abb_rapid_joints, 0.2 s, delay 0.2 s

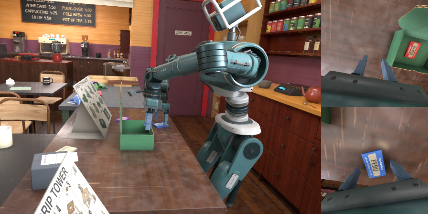R joints 79 61 -117 126 62 -66 46, 308 -245 32, 0 -2 -100, 44 -90 2, 86. L joints 99 48 -112 114 84 -71 67, 428 192 148, 9 0 -100, 0 -100 0, 40. Torso joints 438. Base. Camera 513 1148 462, -14 -96 -24, -99 13 6
T_ROB_R: MoveAbsJ [79.4,61.1,-116.6,126.3,62.4,-66.5,46.3], vmax, fine, tool0;
T_ROB_R: g_MoveTo 86.0;
T_ROB_L: MoveAbsJ [98.9,47.8,-111.9,114.3,84.1,-71.4,67.2], vmax, fine, tool0;
T_ROB_L: g_MoveTo 40.4;
Set_torso [437.8];
Set_base [0.0,0.0,0.0];

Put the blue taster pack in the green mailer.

T_ROB_R: MoveAbsJ [77.0,60.1,-117.1,124.3,60.2,-64.5,46.7], vmax, fine, tool0;
Set_base [-0.1,0.2,0.0];
